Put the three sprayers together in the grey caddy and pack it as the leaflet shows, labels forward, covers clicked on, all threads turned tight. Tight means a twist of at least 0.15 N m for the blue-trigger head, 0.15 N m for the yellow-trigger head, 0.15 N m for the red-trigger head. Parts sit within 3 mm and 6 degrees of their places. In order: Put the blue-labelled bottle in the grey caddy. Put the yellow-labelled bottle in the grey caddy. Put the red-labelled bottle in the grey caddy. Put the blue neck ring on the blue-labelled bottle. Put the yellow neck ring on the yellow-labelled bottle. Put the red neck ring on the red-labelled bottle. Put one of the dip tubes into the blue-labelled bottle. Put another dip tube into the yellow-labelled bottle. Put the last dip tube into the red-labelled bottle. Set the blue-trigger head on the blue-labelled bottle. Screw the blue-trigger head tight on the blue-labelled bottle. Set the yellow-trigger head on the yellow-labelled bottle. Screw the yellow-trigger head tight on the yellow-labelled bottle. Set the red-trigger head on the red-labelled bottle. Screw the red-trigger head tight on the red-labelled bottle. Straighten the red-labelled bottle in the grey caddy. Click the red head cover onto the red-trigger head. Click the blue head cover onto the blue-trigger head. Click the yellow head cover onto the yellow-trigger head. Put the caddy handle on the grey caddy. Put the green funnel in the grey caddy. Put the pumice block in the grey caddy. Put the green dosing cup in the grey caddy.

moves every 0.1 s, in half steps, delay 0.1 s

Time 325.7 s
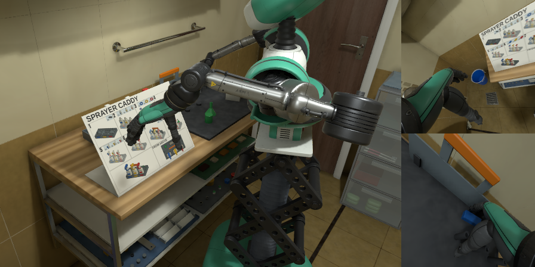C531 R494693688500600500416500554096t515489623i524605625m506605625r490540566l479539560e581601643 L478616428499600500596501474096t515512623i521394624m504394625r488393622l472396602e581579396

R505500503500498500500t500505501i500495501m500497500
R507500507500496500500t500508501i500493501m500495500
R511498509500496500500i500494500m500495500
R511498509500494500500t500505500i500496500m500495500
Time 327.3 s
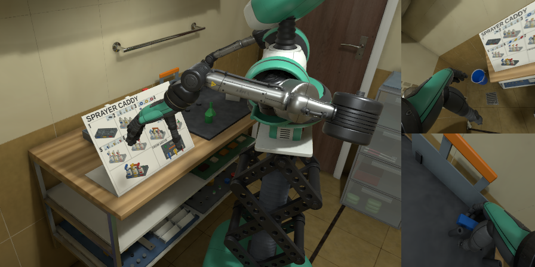C531 R496693691500600501412499547058t515509624i524582625m506584625r490540566l479539560e581603643 L478616428499600500596501474096t515512623i521394624m504394625r488393622l472396602e581579396

R497502501t500504500i500495500m500495500
R499502502t500504500i500495500m500495500
R498502503t500504500i500495500m500495500
R496502502t500504500i500495500m500495500
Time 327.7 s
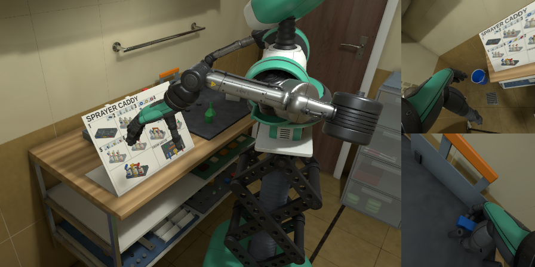C531 R495693692500600501412499547048t515514624i524576625m506578625r490540566l479539560e580603643 L478616428499600500596501474096t515512623i521394624m504394625r488393622l472396602e581579396

Rt500504500i500495500m500495500
R497502501t500504500i500495500m500495500
Rt500505500i500495500m500495500
Rt500505500i500495500m500495500
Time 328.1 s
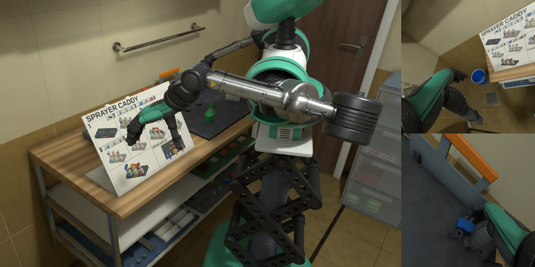C531 R495694692500600501412499548037t515519624i524569625m506571625r490540566l479539560e579604643 L478616428499600500596501474096t515512623i521394624m504394625r488393622l472396602e581579396

Rt500505500i500495500m500495500
Rt500505500i500494500m500495500
Rt500505500i500494500m500495500
Rt500501500i500499500m500498500
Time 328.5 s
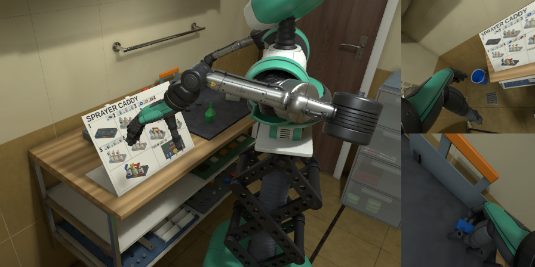C531 R494694692500600501412499548025t515524625i524563626m506565625r490540566l479539560e579604643 L478616428499600500596501474096t515512623i521394624m504394625r488393622l472396602e581579396

Rt501510497i499496498m500496498r500501499l500500499
Rt502520494i498492496m500493496r500500497l501500497
Rt502523493i498489496m500491496
R500496500t501520495r500500497
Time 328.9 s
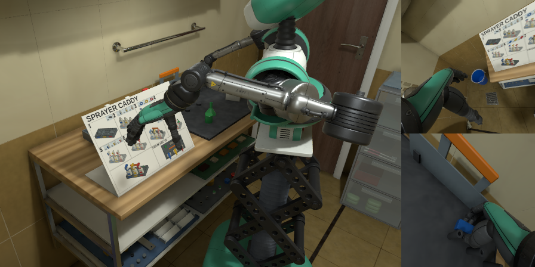C531 R494694692500600501412499548022t515526624i524562625m506564625r490540564l479539558e579604643 L478616428499600500596501474096t515512623i521394624m504394625r488393622l472396602e581579396

R500484500t501519495r500500497l501500497
R500466500500502500500t501518495i498490497
R495434492498512499500m499492497r500500497
R492410483498526499500t502517495r500500497l500500498
